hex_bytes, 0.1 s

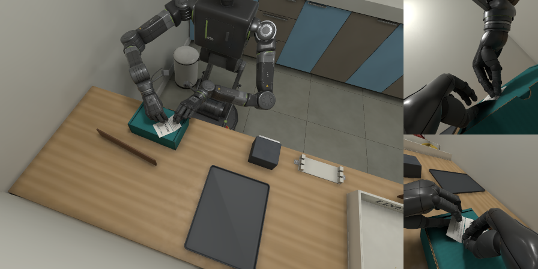R -119 823 534, 28 96 -9, 28 -17 -95, 0, tips 16 42 124, 24 50 125, 6 46 123, -10 42 60, -21 40 55. L -57 820 525, -46 55 -70, 30 83 46, 9, tips 16 -37 123, 24 -61 126, 6 -61 125, -10 -40 66, -21 -39 60. Base. Camera 1772, 6 87 48, 100 -7 0

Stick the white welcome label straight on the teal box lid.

7818B17F9800800800FFF800800800800800800800800800800800800800800800800800800800800800A4C7FE811801800800800800800800800800800800800800800800800
